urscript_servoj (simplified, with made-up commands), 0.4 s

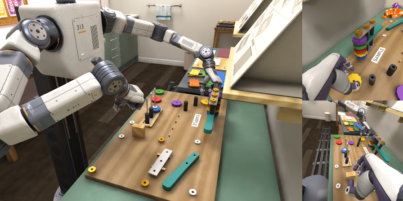R joints 30 58 -34 129 93 -71 1, 350 -133 176, -36 21 -91, 50 86 0, 14, tips 17 26 106, 17 68 107, 6 44 74, -10 40 66, -22 39 60. L joints 62 57 -77 75 118 -48 -25, 587 283 71, -23 -36 -90, -85 53 0, 20, tips 15 -22 124, 15 -71 126, 6 -44 74, -10 -40 66, -21 -39 59. Torso joints 739. Base. Camera 687 -747 567, -32 83 -46, 93 36 -1
right: servoj([0.5197, 1.0114, -0.6007, 2.2513, 1.6231, -1.2349, 0.0178])
right: rq_move(217)
right: set_thumb([0.017, 0.026, 0.106])
right: set_index([0.017, 0.068, 0.107])
right: set_middle([0.006, 0.044, 0.074])
right: set_ring([-0.010, 0.040, 0.066])
right: set_little([-0.022, 0.039, 0.060])
left: servoj([1.0774, 0.9874, -1.3516, 1.3090, 2.0543, -0.8369, -0.4428])
left: rq_move(202)
left: set_thumb([0.015, -0.022, 0.124])
left: set_index([0.015, -0.071, 0.126])
left: set_middle([0.006, -0.044, 0.074])
left: set_ring([-0.010, -0.040, 0.066])
left: set_little([-0.021, -0.039, 0.059])
set_torso([0.739])
set_base([0.000, 0.000, 0.0000])

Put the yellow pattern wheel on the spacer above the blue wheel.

right: set_little([-0.022, 0.039, 0.059])
left: servoj([1.0495, 0.9768, -1.3427, 1.2707, 2.0609, -0.8134, -0.4575])
left: rq_move(203)
left: set_index([0.015, -0.072, 0.126])
left: set_ring([-0.010, -0.040, 0.067])
set_base([0.000, 0.000, -0.0003])
